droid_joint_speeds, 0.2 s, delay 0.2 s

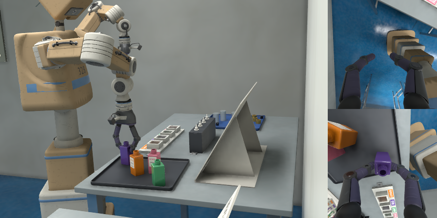R joints 100 52 -118 130 -71 -8 21, 278 -317 916, -1 1 -100, -80 60 1, 30, tips 0 -23 146, 0 24 146. L joints 153 52 -127 136 -76 35 -104, 268 333 1123, 0 0 -100, 0 -100 0, 34, tips 0 26 146, 0 -25 147. Torso joints 558. Base. Camera 359 -1686 1357, 4 98 -21, 100 -6 -5

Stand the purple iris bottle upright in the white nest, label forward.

[0.13, -0.83, 0.23, -0.45, -0.03, 0.39, -1.13, 0.87, 0.000, 0.000, 0.000, 0.000, 0.000, 0.000, 0.00, 0.00, 0.00, 0.00, 0.00, 0.00, 0.01, 0.73, 0.000, 0.000, 0.000, 0.000, 0.000, 0.000, 0.000, 0.000, 0.000, 0.00]
